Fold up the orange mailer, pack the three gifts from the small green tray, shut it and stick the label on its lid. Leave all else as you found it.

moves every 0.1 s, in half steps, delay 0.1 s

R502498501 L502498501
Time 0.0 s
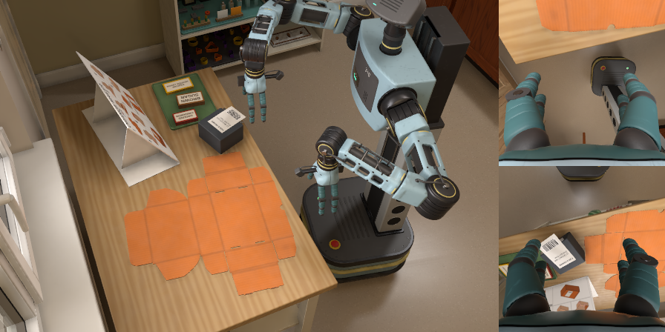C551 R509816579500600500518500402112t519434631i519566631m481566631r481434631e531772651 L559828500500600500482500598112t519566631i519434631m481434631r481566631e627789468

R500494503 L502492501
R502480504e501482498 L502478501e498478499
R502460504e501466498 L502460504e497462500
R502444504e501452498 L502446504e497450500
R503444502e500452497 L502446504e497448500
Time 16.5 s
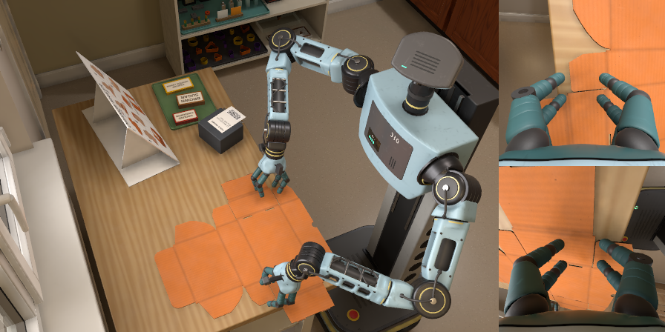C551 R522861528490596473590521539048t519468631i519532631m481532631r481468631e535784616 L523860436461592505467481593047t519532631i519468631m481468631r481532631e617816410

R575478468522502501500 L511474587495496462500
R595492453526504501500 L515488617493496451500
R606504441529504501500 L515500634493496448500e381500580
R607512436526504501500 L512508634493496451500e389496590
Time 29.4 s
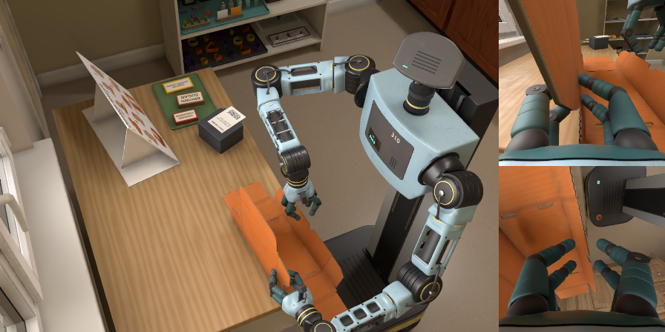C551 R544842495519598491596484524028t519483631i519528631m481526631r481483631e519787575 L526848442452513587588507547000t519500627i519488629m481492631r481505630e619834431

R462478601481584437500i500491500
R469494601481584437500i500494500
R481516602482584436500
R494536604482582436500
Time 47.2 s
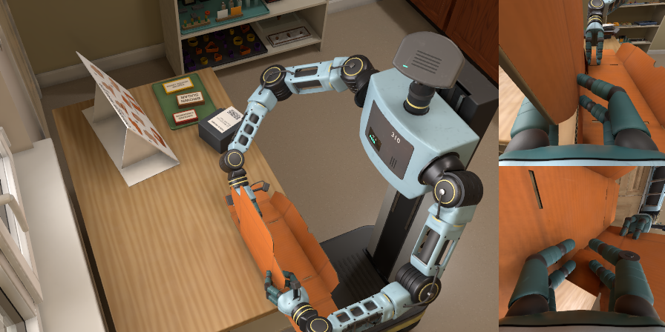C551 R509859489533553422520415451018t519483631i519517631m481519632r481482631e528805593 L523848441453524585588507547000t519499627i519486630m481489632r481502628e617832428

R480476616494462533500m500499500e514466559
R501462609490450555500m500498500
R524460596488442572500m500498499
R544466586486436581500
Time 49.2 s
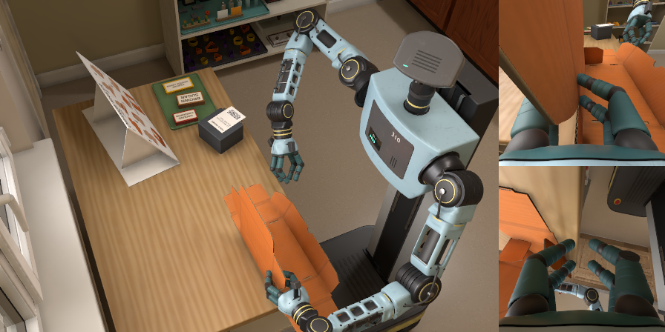C551 R538857536514577438586521546019t519483631i519518631m481517631r481482631e555778632 L523848441453524585588507547000t519499627i519486630m481489632r481502628e617832428

R522514484500508500500i500515500r500485500
R517522473500506500500m500509500
R503524465r500496500
R489520460
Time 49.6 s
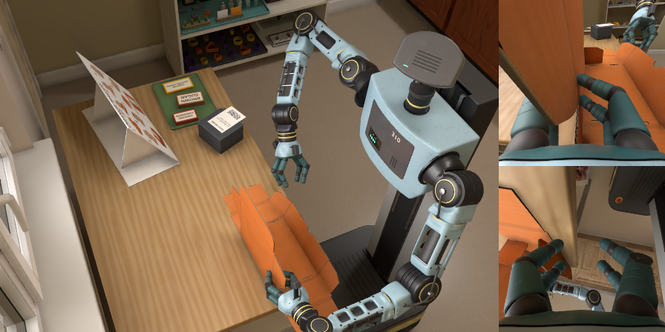C551 R541859534512577437588521542050t519467631i519533631m481533631r481467631e555779632 L523848441453524585588507547000t519499627i519487630m481489632r481502628e617832428

R475504460
R463490459
R458480455
R459478451
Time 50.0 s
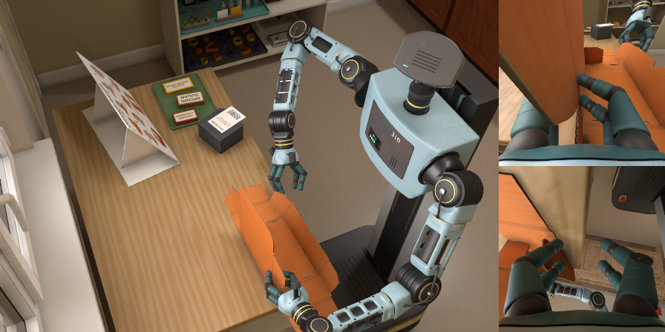C551 R537860528512577437588521542051t519466631i519534631m481534631r481466631e550785629 L523848441453524585588507547000t519499627i519486630m481489632r481502628e617832428

R467478447e465524470
R478480442e463524466
R493484438
R508490437
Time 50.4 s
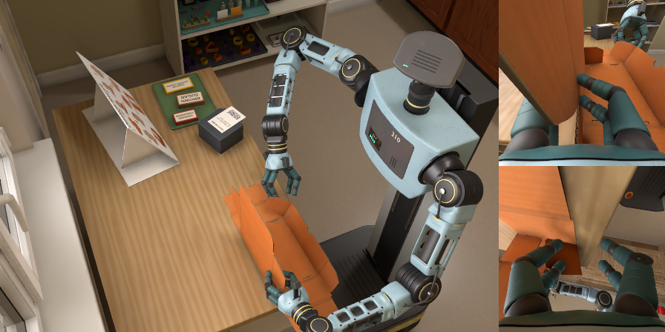C551 R532857519512577437588520542051t519466631i519534631m481534631r481467631e545790624 L523848441453524585588507547000t519499627i519486630m481489632r481502628e617832428

R520494441
R525500449
R520502465
hold
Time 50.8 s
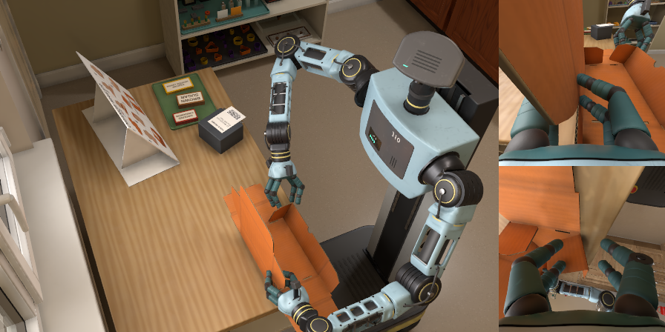C551 R535856510512577437588521542051t519466631i519534631m481534631r481466631e540794618 L523848441453524585588507547000t519499627i519486630m481489632r481502628e617832428

hold
Rr500499501
hold
hold
R500502497499500502500t500512500i500488500m500488500r500512500
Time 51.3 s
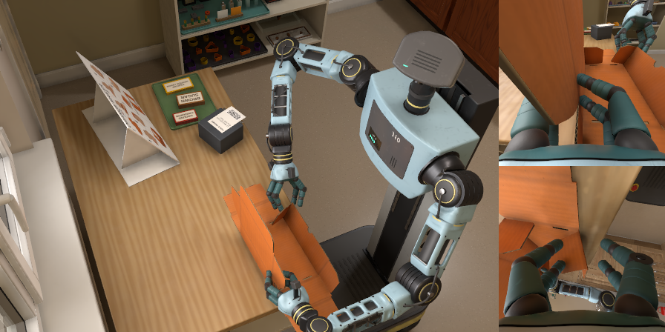C551 R536856509512577437588521542051t519466631i519534631m481534631r481465632e539796617 L523848441453524585588507547000t519499627i519486630m481489632r481502628e617832428

R501502496499500504500
R501504491498500506500t500512500i500487499m500488500r500513499
R503504490497500508500t500512500i500487499m500488500r500514499
R503506490496500509500t500503500i500496499m500496499r500505499
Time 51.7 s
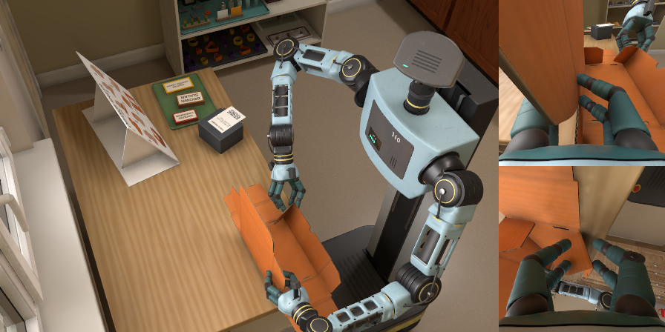C551 R536856508510577437588523542026t519479631i519522631m481523631r481476632e539796617 L523848441453524585588507547000t519499627i519486630m481489632r481502628e617832428

R503504490495500511500t500502498i500493497m500492497r500508497
R503506490496500509500t500507495i500485493m500483492r500517492
R504504488497500508500t500515493i500475488m500473487r500527487
R504504488497500508500t500514494i500479489m500475488r500524488
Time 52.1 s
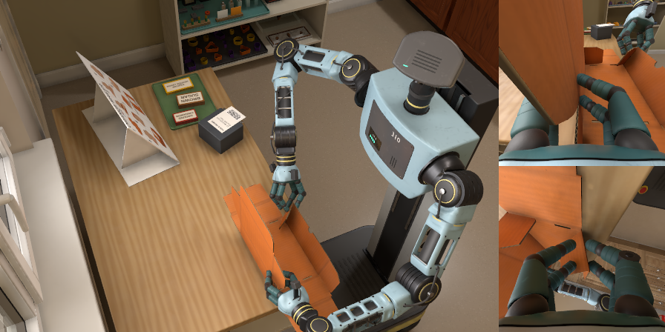C551 R536857507506575434586529541006t519487628i519509627m481514628r481487628e539797617 L523848441453524585588507547000t519499627i519486630m481489632r481502628e617832428

R503504490t500512496i500484492m500478489r500521490
R504504491497500505500t500506499i500493498m500488496r500512496
R503504490497500505500t500499501i500502502m500497500r500503500
R503506490t500492503i500511504m500505503r500494503
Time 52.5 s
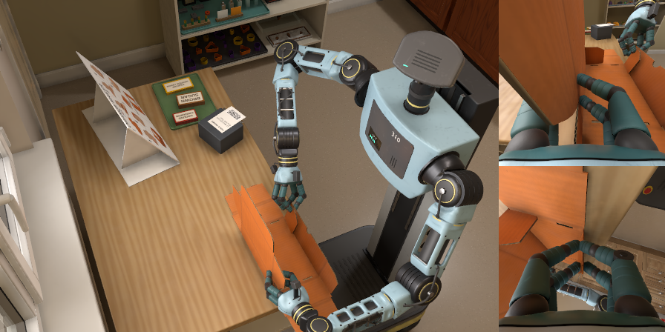C551 R537857506503574433585533541000t519492627i519503626m481508627r481492627e539798616 L523848441453524585588507547000t519499627i519487630m481489632r481502628e617832428

R501506488499500504500i500510504
R503506490t500498501i500503501m500499500r500501500
R503504492t500510496i500487494m500485493r500515493
Rt500517492i500476486m500475486r500525486
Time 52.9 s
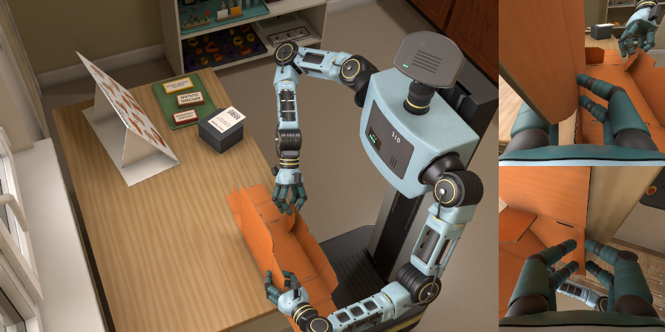C551 R537858505502574432585535540008t519486629i519511628m481512629r481488629e539799616 L523848441453524585588507547000t519499627i519486630m481489632r481502628e617832428

R502502494500500503500i500480488
Rt500507497i500487493m500483491r500517491
Rt500499500i500496498m500492496r500509496
Rt500493503i500505503m500501501r500499501
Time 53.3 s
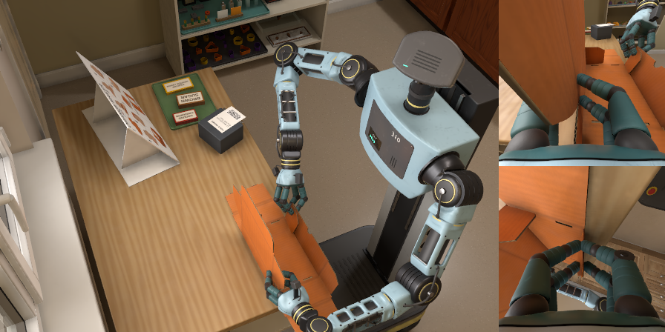C551 R538858504501574432584536540000t519493627i519505626m481508628r481491628e539800615 L523848441453524585588507547000t519499627i519487630m481489632r481502628e617832428

R499502494500500500500t500491504i500510504m500505502r500495502
Rt500493503
Rt500504498i500495497m500492496r500508496
Rt500514493i500480489m500479489r500521489
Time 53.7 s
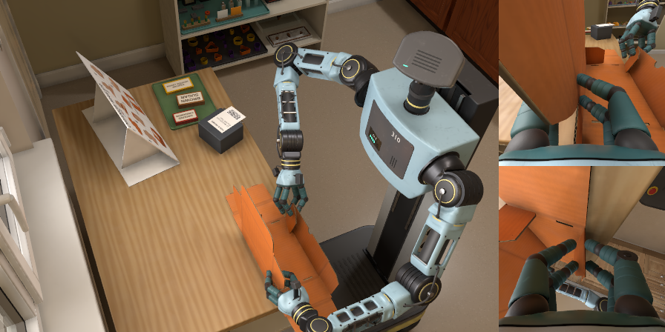C551 R538858504501573432584536540011t519485630i519512629m481512629r481487630e539800615 L523848441453524585588507547000t519499627i519486630m481489632r481502628e617832428

Rt500517491i500476486m500475486r500525486
Rt500512494i500480489m500477487r500523487
Rt500504500i500490496m500487494r500514494
Rt500497503i500500501m500496499r500505499
Rt500492504i500508504m500504502r500497502
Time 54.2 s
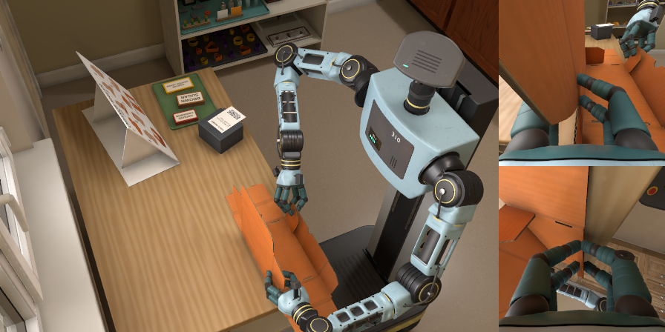C551 R538858504501574432584536540000t519493627i519505626m481508628r481491628e539800615 L523848441453524585588507547000t519499627i519487630m481489632r481502628e617832428

Ri500508503r500497501
R498500499t500494502i500509503m500504501r500496501
R500500500501502498500t500495501i500508502m500505501r500495501
R500500503m500505501r500496501
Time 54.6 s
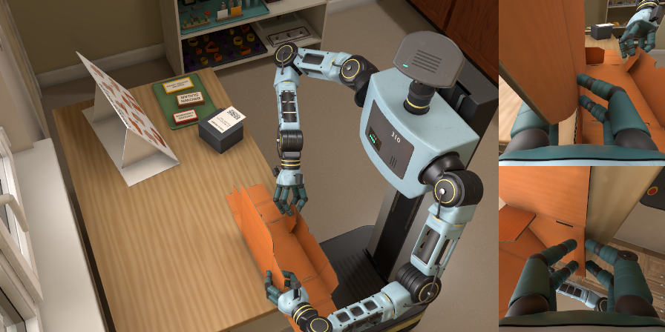C551 R538858504501574432584536540012t519485631i519513630m481513630r481486630e539800615 L523848441453524585588507547000t519499627i519486630m481489632r481502628e617832428

R497498508502504497500m500504501r500497501
R489498519r500498501
R480496535
R471494551t500501500
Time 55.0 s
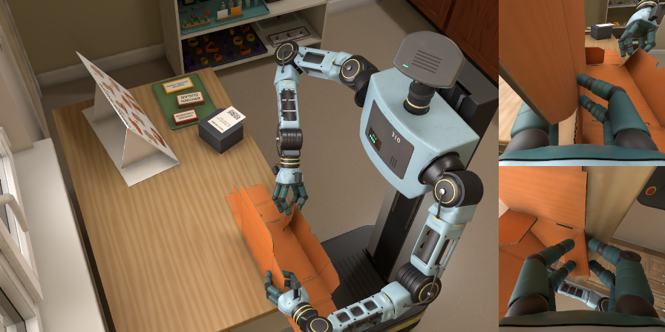C551 R537858506501574433586534539018t519482631i519517631m481518631r481482631e540799616 L523848441453524585588507547000t519499627i519486630m481489632r481502628e617832428

R465490559500504493500m500499500
R461486561502510484500
R456484555504524464500r500501500
R451482544506538440500
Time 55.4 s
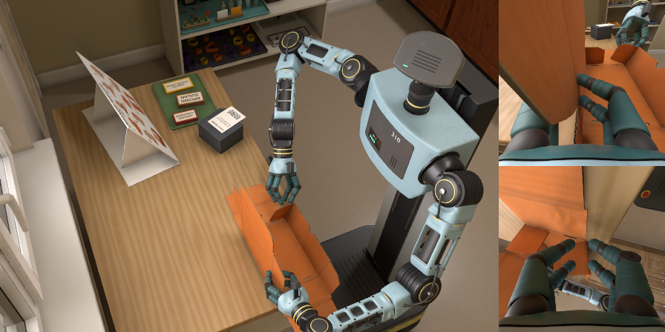C551 R532856516502574433588530536018t519483631i519517631m481517631r481482631e543792622 L523848441453524585588507547000t519499627i519486630m481489632r481502628e617832428

R447482533507550421500
R445480525509558413500
R446484523509560408500
R448492524509560408500
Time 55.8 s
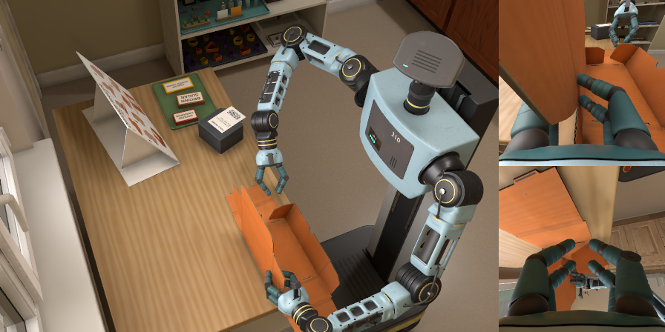C551 R524853522515574434599489510018t519483631i519517631m481517631r481483631e544789624 L523848441453524585588507547000t519499627i519486630m481489632r481502628e617832428

R449502527509560408500
R450512528509560408500
R449518530509560408500e486518482
R451522531509560408500e486516482
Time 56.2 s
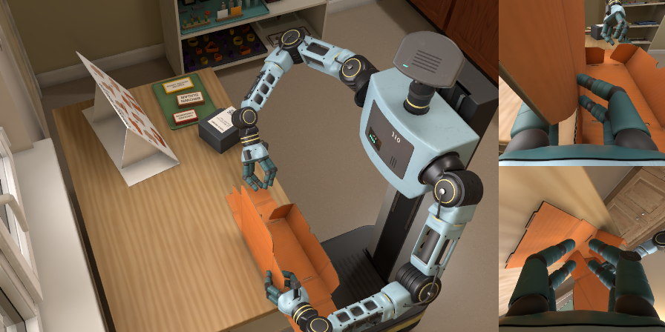C551 R516853526529566431578442477018t519483631i519517631m481517631r481483631e543790622 L523848441453524585588507547000t519499627i519486630m481489632r481502628e617832428

R452522529509556415500
R459520527508550424500
R469514519506538443500
R483508510504522466500
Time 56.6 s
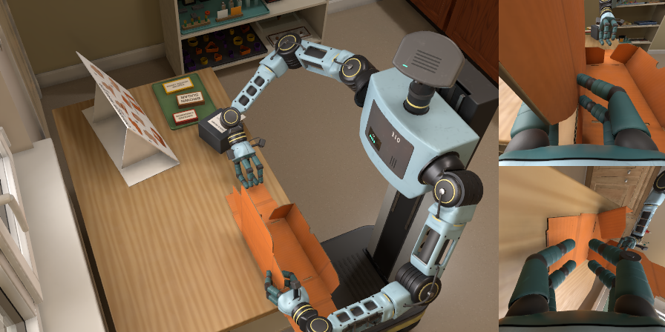C551 R508856531535554423533416456018t519483631i519517631m481517631r481483631e540793619 L523848441453524585588507547000t519499627i519486630m481489632r481502628e617832428

R493504503
hold
hold
R500502497500500500500
hold
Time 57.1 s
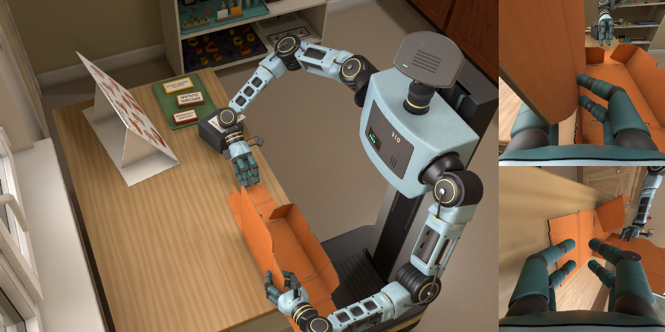C551 R507857532535551422521414453018t519483631i519517631m481517631r481483631e540795618 L523848441453524585588507547000t519499627i519486630m481489632r481502628e617832428

hold
R488500523508500503500 L502514501506500499500
R478500548514500505500 L502510501515500503500
R469500567519500508500 L502504497526502509500
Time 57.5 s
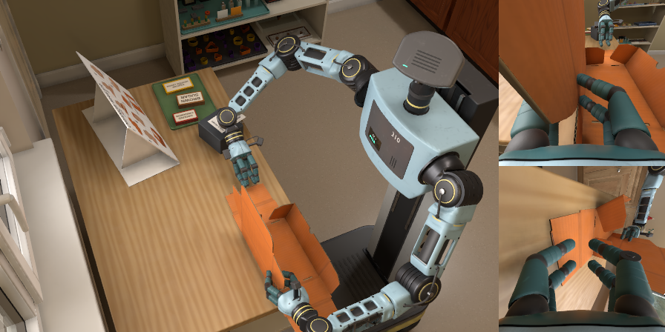C551 R506857534535553423522415452018t519483631i519517631m481517631r481483631e540795618 L523848441453522585588506547000t519499627i519486630m481489632r481502628e617832428

R471500568519500508500 L505498493532502511500
R481500548 L507492487533502512500
L509486484532500513500
R500498503500500500500 L510484483530500514500
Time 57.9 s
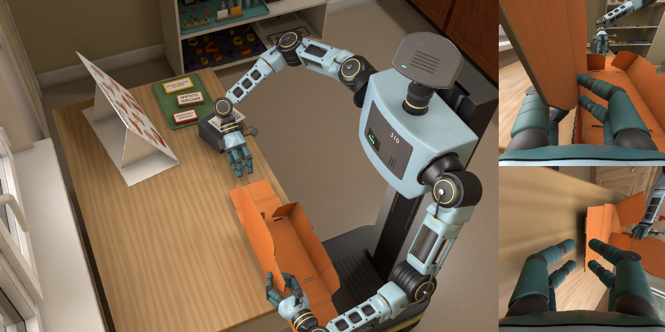C551 R501858543533561428525421445018t519483631i519517631m481517631r481483631e541792621 L524847440453506588588504547000t519499627i519487630m481490632r481502627e615833430

R508500486496500499500 L509486484526500511500
R519504460485500494500 L507490487520500510500
R531506433475500490500 L505494493514500505500
R535508410475498490500
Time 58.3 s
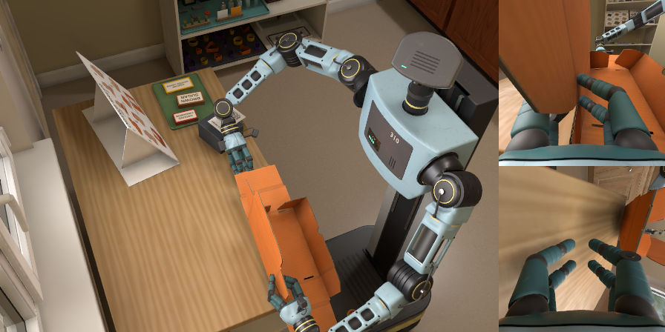C551 R502858540534557425524418448018t519483631i519517631m481517631r481483631e541792621 L525845437453492588588503548000t519499627i519487630m481490632r481502627e613833431

R535508397480496490500e475536460 L502498501502500501500
R531508395489494495500 L500500503497500500500
R525506397494494498500 L498502506494500498500
R519504415498494499500 L496506509486500495500
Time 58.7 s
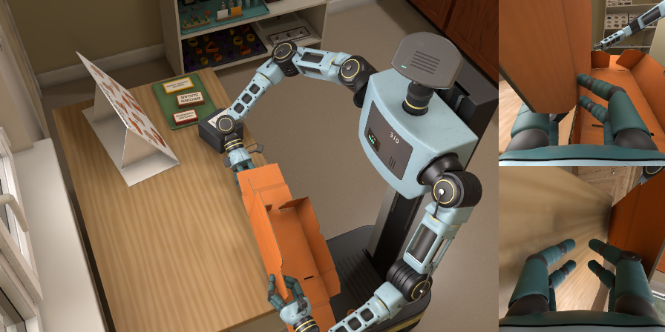C551 R508859524539547421520412457018t519483631i519517631m481517631r481483631e538798615 L525845437453491588588503548000t519499627i519487630m481490632r481502627e613833431

R513500433500494500500 L494510515481500492500
R511496451 L492514519477500491500
R509490460500496500500 L492516519475500490500
R510484463 L494518515474500489500
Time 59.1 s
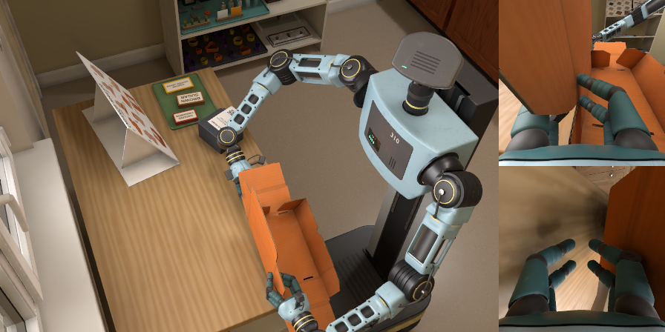C551 R510859513541547422521412458018t519483631i519517631m481516631r481483631e534801609 L523846439453502588588503547000t519499627i519487630m481490632r481502627e614833431

R510482465 L496520512472500487500
R512482469m500502500 L498522506472500487500
R513486475 L502522501472500487500
R510490483 L502518497
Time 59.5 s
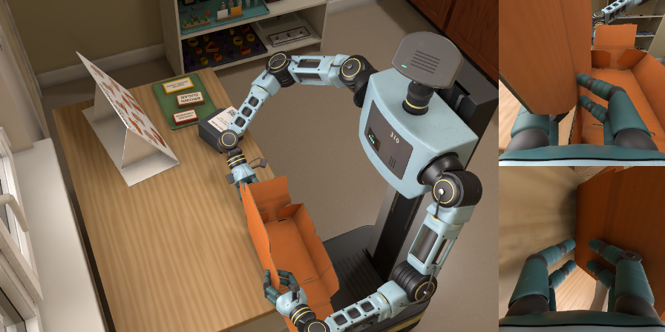C551 R512857508542547422521412459018t519483631i519517631m481514630r481483631e533802606 L522848442453518586588505547000t519499627i519487630m481490632r481502627e615833429

R505496489m500505501
hold
Rm500506502
L505518493497500498500
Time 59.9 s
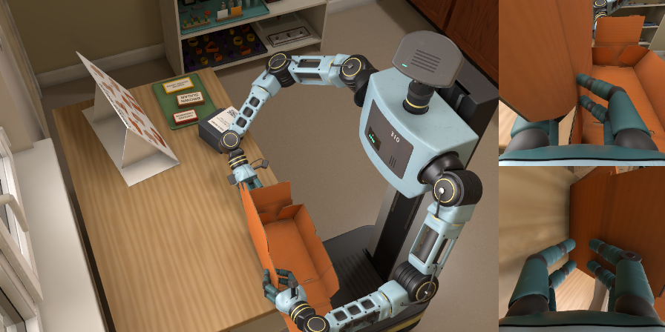C551 R512856507542547422522412459018t519483631i519517631m481515630r481483631e533802606 L522848442454524585588505547000t519499627i519486630m481490632r481502628e616832428

hold
hold
Rm500505501
R503498500502502501500t500488500i500512501m500518501r500488500 L506518495
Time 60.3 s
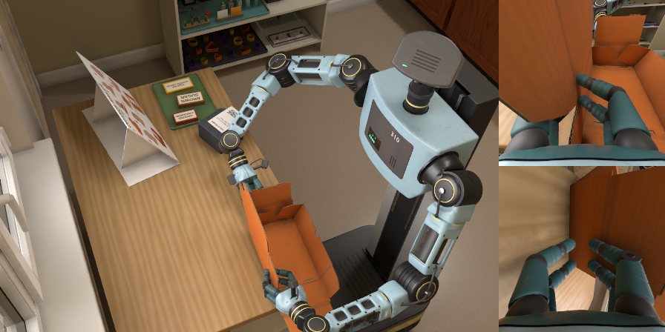C551 R512856507542547422522412459018t519483631i519517631m481516631r481483631e533802606 L522848442454524585588506547000t519499627i519486630m481490632r481502628e616832428

R508496503503506502500t500476500i500524501m500534499r500476500 L508518496
R513492509505512503500t500470500i500530500m500545495r500470499 L508518499
R521488512509518504500m500541493 L512518501
R530486517511522505500m500530492r500487499e523460551 L513518499
